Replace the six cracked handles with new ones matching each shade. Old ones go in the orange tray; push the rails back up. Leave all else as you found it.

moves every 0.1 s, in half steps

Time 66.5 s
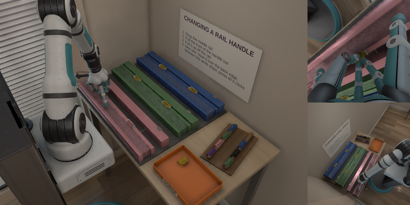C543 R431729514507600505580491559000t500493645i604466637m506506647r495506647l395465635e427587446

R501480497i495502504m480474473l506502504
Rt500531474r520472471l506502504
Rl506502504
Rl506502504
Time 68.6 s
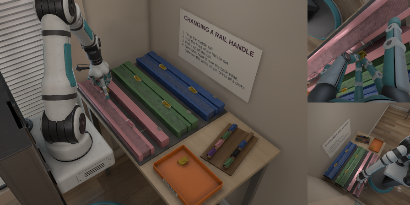C543 R434719514507600505579491561000t500493645i600468640m506506647r495506647l411471645e429583439

R556488437497474499500
R568488424497470499500r522471468
R573490418497470499500
R573492418497470499500
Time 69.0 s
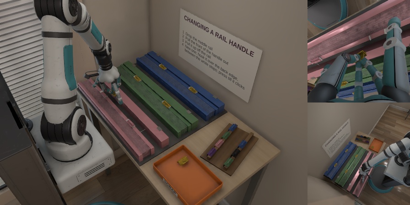C543 R448717499506600505564492576000t500494645i600468640m506506647r495506647l411471645e434578429

R570494418497468499500
R572496420497468499500
R572496420496468501500
R573498418494468499500
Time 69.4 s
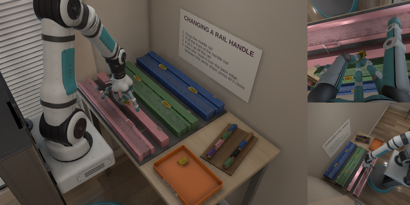C543 R464716482504600504544494589000t500494645i600468640m506506647r495506647l411471645e438574419

R573498418496468498500
R573498418497470499500
R573500418497470499500m482474475r523471467
R573500418497468499500
